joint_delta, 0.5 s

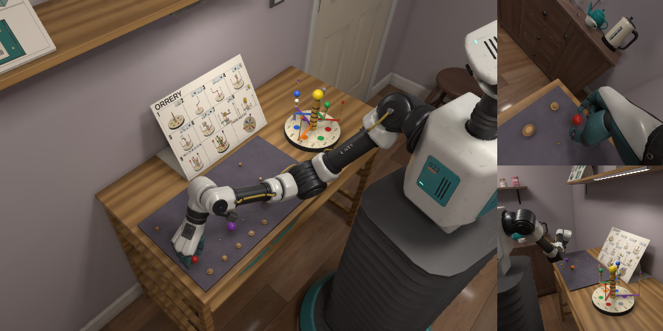R joints 32 19 78 37 -77 -33, 583 -316 837, 0 0 -100, 87 50 0, 21, tips 15 21 124, 15 72 125, 6 43 74, -10 40 66, -22 39 59. Torso joints 353. Base. Camera 756 260 1902, -35 -56 -75, -85 53 0

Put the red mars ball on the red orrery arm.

R500500501500500500490t500507500i500492500m500500499r500500499l500500500 B500500500
